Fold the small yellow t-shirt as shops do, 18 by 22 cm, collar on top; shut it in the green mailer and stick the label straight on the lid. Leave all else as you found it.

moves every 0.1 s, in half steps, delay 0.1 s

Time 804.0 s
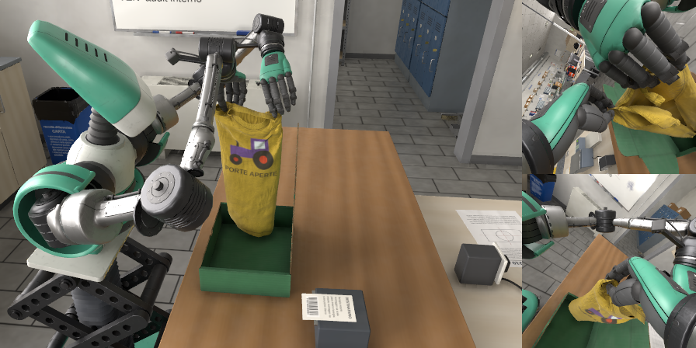C529 R477597503501599514508486599000t512551618i521560626m504560626r487553622l472554609e465599404 L510598499524596484512514598000t517451620i522440626m504445625r488450622l472448609e461602583

R499540484 L498538482
R497538473 L497538473
R496534463 L496536465
R496532457 L496534457
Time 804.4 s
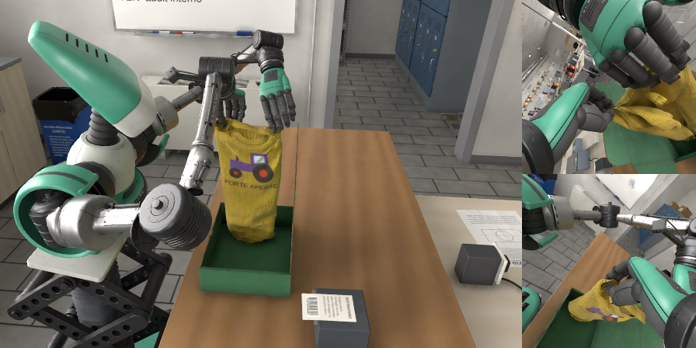C529 R476606499501599514509486599000t512551618i521560626m504560626r487553622l472554609e465605398 L510607495524596483512514598000t517451620i522440626m504445625r488450622l472448609e462606584

R495532455 L497532455
R496534459 L496532457e511500488
R495534461498500501500 L497534461e507500491
R494534464 L496534463
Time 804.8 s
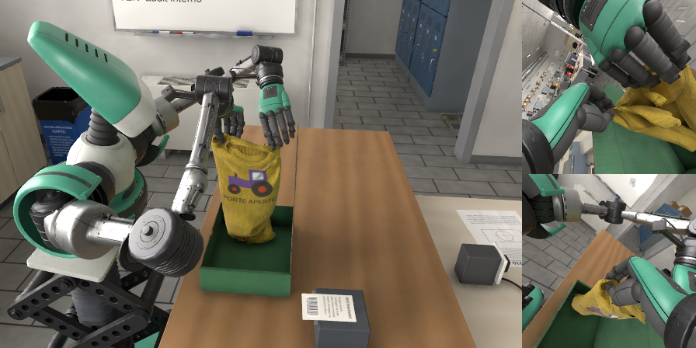C529 R476613490501599514509486599000t512551618i521560626m504560626r487553622l472554609e462612389 L509614486524596484512514598000t517451620i522440626m504445625r488450622l472448609e464607582

R494534464 L496536465
R496534465 L498534465
R496536465 L498534465
R496534465 L496534463
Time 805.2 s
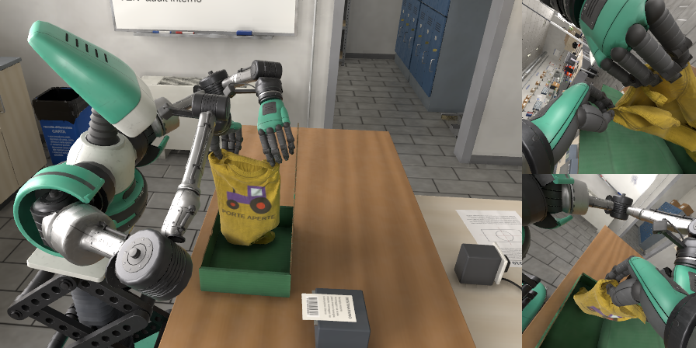C529 R475620483501599514509486599000t512551618i521560626m504560626r487553622l472554609e458617382 L509621479524596483512514598000t517451620i522440626m504445625r488450622l472448609e466608580

R496534463e471522466 L496534463
R496534463e466516463 L496534465
R496534465e467518467 L496534465
R496530470 L498532469
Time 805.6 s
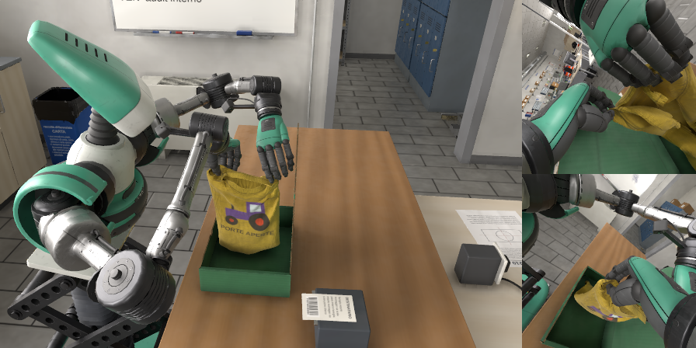C529 R474628475501599514509486599000t512551618i521560626m504560626r487553622l472554609e452622374 L508629471524596483512514598000t517451620i522440626m504445625r488450622l472448609e469609576

R497526473 L499526473
R497520480 L499518479
R497514486 L497514486
hold
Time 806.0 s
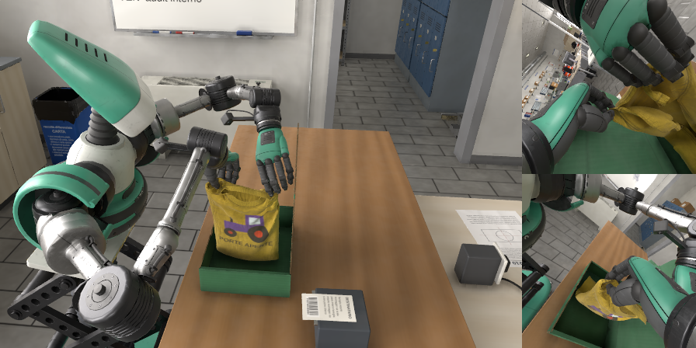C529 R474633470501599514509486599000t512551618i521560626m504560626r487553622l472554609e446626370 L508634466524596483512514598000t517451620i522440626m504445625r488450622l472448609e471610573

hold
hold
R500500500
hold
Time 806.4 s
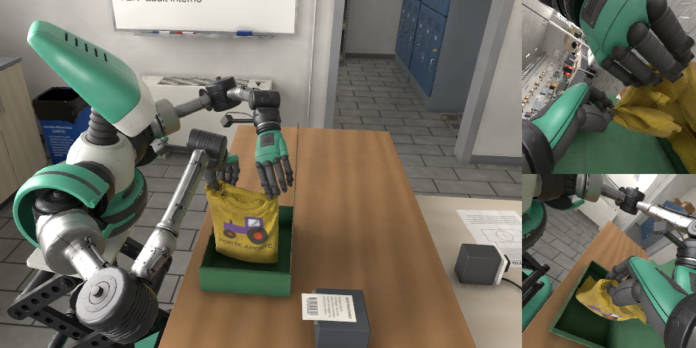C529 R474633469501599514509486599000t512551618i521560626m504560626r487553622l472554609e446626369 L507634465524596483512514598000t517451620i522440626m504445625r488450622l472448609e471611573

hold
L500500500
hold
hold
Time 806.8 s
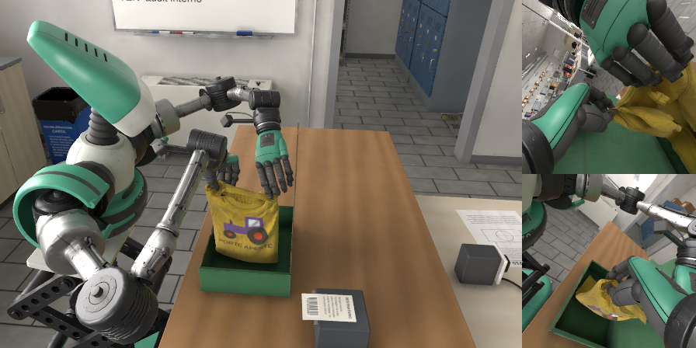C529 R474634469501599514509486599000t512551618i521560626m504560626r487553622l472554609e445626369 L507634465524596483512514598000t517451620i522440626m504445625r488450622l472448609e471611573

hold
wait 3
R498504494 L500502494
R498508488 L498508488
R498514482 L498516482
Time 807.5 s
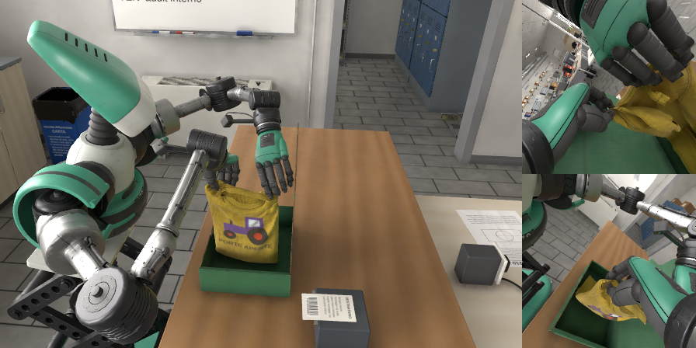C529 R474634469501599514509486599000t512551618i521560626m504560626r487553622l472554609e445626369 L507635465524596483512514598000t517451620i522440626m504445625r488450622l472448609e472611573

R498520475 L498522475e507496485
R496528472 L498528471
R495534468 L497532467
R495538468 L497536467
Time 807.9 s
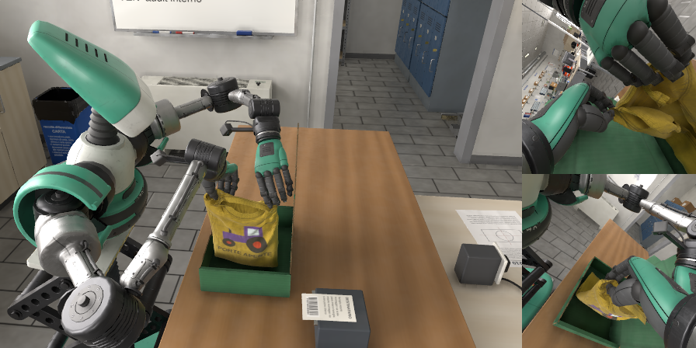C529 R473638464501599514509486599000t512551618i521560626m504560626r487553622l472554609e440629365 L507639460524596483512514598000t517451620i522440626m504445625r488450622l472448609e473611570

R495540468 L497540467
R496540470 L498542471
R496540476498498501500 L498540475
R500532494492498501500 L500534494494500500500
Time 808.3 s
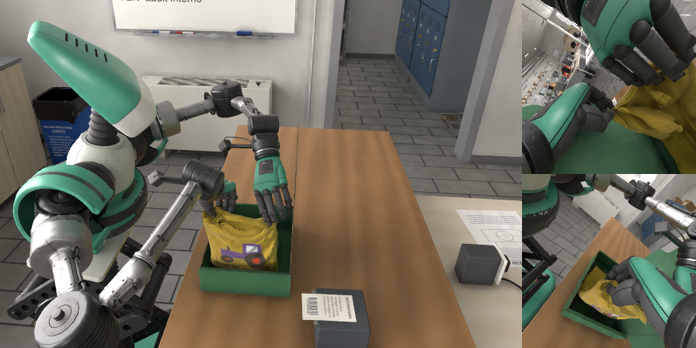C529 R473646458501599514509486599000t512551618i521560626m504560626r487553622l472554609e431631360 L506647454524596483512514598000t517451620i522440626m504445625r488450622l472448609e476613565

R501524516485500501500 L501526516485500501500
R504518541482500502500e559496530 L504520543481500500500e477532557
R505516556479500501500 L505518557479500501500e468536566
R505514557479500501500 L503518558481500500500e464538566
